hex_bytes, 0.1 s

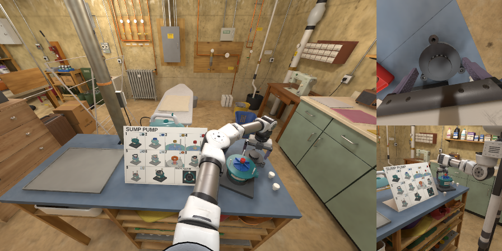R 401 578 523, 1 100 -1, 91 -1 -42, 110. Base. Camera 629, 0 57 82, 100 0 0

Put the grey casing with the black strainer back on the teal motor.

8017FE86280080080000B800800800
